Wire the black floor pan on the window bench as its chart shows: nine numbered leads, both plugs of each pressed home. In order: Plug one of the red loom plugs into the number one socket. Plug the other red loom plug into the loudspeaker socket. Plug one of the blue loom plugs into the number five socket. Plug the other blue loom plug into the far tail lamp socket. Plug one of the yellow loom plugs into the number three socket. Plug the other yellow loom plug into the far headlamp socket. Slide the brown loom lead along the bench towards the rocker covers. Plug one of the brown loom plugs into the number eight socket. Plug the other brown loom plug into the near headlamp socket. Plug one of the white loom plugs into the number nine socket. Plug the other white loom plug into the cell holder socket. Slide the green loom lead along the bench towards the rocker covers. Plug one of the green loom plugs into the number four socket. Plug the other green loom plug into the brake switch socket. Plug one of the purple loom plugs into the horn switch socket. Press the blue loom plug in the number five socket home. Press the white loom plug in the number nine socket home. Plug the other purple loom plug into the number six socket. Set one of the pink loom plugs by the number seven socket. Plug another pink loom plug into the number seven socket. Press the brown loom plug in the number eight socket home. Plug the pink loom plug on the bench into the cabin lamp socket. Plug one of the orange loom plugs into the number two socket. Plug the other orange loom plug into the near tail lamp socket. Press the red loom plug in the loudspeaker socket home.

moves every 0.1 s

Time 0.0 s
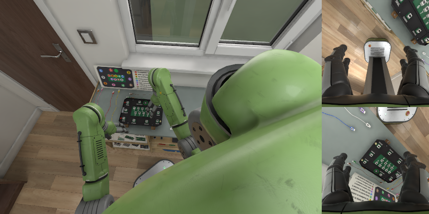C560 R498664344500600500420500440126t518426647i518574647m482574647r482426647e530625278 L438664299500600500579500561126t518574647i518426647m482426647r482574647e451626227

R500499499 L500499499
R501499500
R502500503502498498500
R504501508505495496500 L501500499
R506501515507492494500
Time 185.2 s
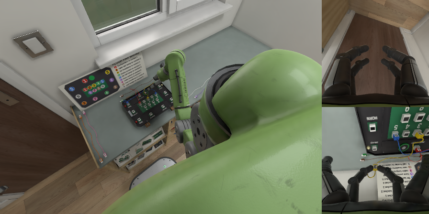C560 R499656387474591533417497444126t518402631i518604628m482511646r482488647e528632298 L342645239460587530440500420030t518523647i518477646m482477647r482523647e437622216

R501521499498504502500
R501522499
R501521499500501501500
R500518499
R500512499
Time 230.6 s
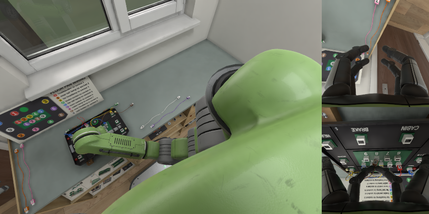C560 R420668304474589537419500441126t518397629i518603628m482506644r482490647e509637277 L342646239460587530440501420030t518523647i518477646m482477647r482523647e437624216

R500501500
R500501499r500504498
R499501499r500508497
R498500498r500511495
R498500498500500500500r500515494
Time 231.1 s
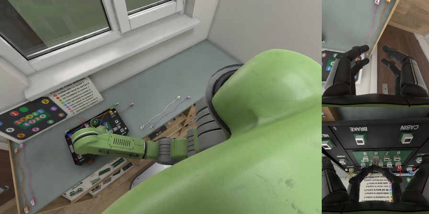C560 R419668304474589537419501441126t518397629i518603628m482506644r482490647e508637277 L342646239460587530440501420030t518523647i518477646m482477647r482523647e436624216

Rr500516493
hold
Rm500495497r500516492
hold
hold
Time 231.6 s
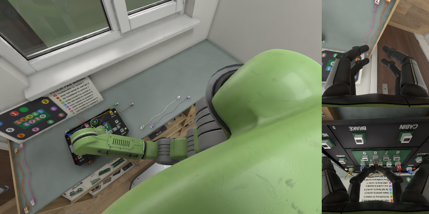C560 R418668304474589538419501441126t518397629i518603628m482510645r482494645e508637277 L342646239460587530440501420030t518523647i518477646m482477647r482523647e436624216

hold
hold
R501502498500500500500
R501503498
R501506498500500500500
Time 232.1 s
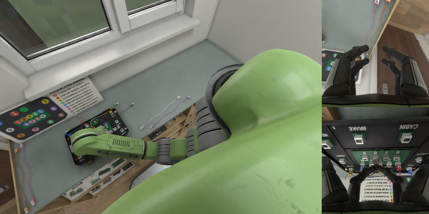C560 R418668304474589538419501442126t518397629i518603628m482511645r482494645e508637276 L342646239460587530440501420030t518523647i518477646m482477647r482523647e436624216

R501509499
R502510499
R502509499r500497503
R502509499r500495504
hold
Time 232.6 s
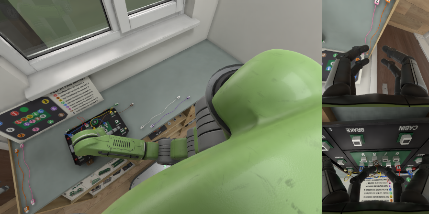C560 R418669304473588538419500442126t518397629i518603628m482512644r482493646e508637277 L342646239460587530440501420030t518523647i518477646m482477647r482523647e436624217

Rr500496503
Rr500501501
Rr500505499
hold
hold
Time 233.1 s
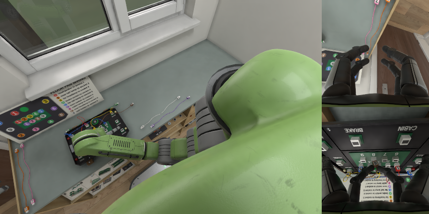C560 R418669304473588538419500441126t518397629i518603628m482510644r482490648e509637277 L342646240460587530440501420030t518523647i518477646m482477647r482523647e437624217

hold
hold
hold
Rr500505496
hold
